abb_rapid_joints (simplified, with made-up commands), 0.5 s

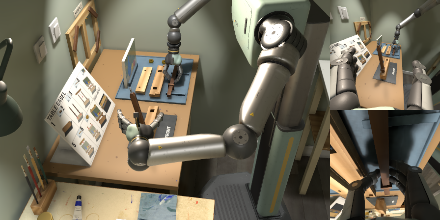R joints -5 70 -33 88 -48 -1 -78, 332 -455 37, 8 29 -95, -96 28 0, 14, tips 0 -17 144, 23 15 146, 0 15 146, -23 15 147. L joints 46 49 -46 70 -78 53 98, 535 187 357, -7 -99 -15, -100 7 -1, 126, tips 0 76 145, 23 -74 147, 0 -74 147, -23 -74 147. Torso joints 930. Base. Camera 540 1180 1249, -7 -75 -66, -99 12 -3
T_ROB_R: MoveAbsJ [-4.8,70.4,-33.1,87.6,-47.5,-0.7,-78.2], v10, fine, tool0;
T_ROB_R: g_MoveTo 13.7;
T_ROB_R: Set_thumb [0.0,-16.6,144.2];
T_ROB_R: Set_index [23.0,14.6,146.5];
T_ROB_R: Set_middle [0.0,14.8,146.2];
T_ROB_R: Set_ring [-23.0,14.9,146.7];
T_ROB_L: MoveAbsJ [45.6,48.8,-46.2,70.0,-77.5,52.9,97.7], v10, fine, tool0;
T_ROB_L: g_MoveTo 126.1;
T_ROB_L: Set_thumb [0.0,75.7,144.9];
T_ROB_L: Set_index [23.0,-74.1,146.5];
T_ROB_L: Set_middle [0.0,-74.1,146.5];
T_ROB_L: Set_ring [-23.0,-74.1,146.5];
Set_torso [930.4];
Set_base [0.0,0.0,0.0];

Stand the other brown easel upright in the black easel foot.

T_ROB_R: MoveAbsJ [-9.1,80.0,-29.0,97.9,-46.8,3.0,-66.4], v150, fine, tool0;
T_ROB_R: g_MoveTo 0.0;
T_ROB_R: Set_thumb [0.0,11.2,129.3];
T_ROB_R: Set_index [23.0,-1.5,139.7];
T_ROB_R: Set_middle [0.0,-1.2,139.4];
T_ROB_R: Set_ring [-23.0,-1.9,139.8];
Set_base [0.0,-0.1,0.0];
